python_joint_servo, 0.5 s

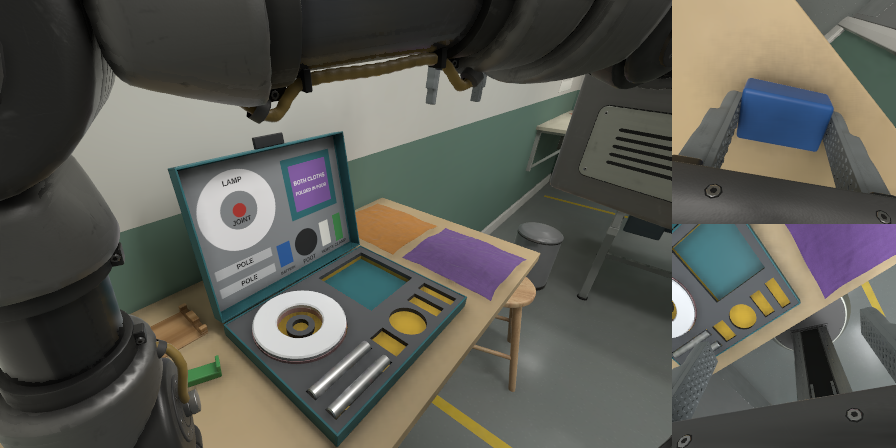R joints 140 -11 -129 99 -32 42 -156, 455 37 460, 0 0 -100, 0 -100 0, 110. L joints 19 90 -108 96 -2 -7 -34, 78 637 31, 0 0 -100, -82 57 0, 61. Torso joints 899. Base. Camera -101 573 546, 80 -39 -47, -43 -90 2
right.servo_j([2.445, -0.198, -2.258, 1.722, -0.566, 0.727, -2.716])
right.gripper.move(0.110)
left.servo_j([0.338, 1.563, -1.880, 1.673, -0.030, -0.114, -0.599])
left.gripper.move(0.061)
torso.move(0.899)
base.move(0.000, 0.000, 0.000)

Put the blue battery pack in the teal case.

right.servo_j([2.443, -0.199, -2.259, 1.719, -0.566, 0.729, -2.717])
left.servo_j([0.397, 1.687, -1.769, 1.899, -0.208, -0.208, -0.482])
left.gripper.move(0.056)
